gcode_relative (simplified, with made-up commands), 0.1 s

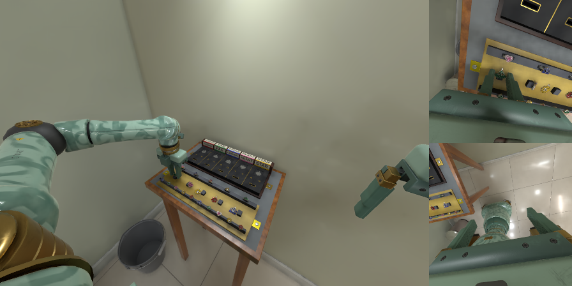R 418 -145 214, 0 0 -100, 0 -100 0, 110. L 443 409 4, -1 0 -100, 7 -100 0, 26. Base. Head 32 34. Camera 172 48 435, 70 45 -55, 54 -84 0

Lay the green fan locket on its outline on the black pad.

T2 G91 G1 X0.0 Y0.0 Z7.0 A0.0 B0.0 C0.0 S16.0
